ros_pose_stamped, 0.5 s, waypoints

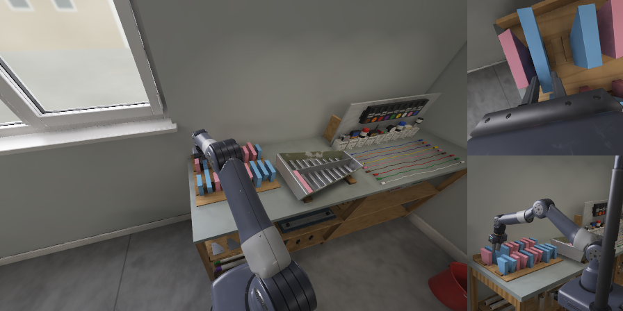R 753 119 105, 26 0 -97, 0 -100 0, 26. Base. Camera 24 132 760, 73 -20 -65, -26 -97 0
pose: {position: {x: 0.7525, y: 0.1194, z: 0.1055}, orientation: {x: 0.991, y: 0.002, z: 0.132, w: 0.001}}
gripper: {position: 0.0259}
base: {forward: 0.0000, left: 0.0000, turn_left: 0.000}

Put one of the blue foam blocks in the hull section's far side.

pose: {position: {x: 0.7529, y: 0.1198, z: 0.1108}, orientation: {x: 0.991, y: 0.003, z: 0.137, w: -0.003}}
gripper: {position: 0.0211}
base: {forward: -0.0001, left: 0.0001, turn_left: 0.000}
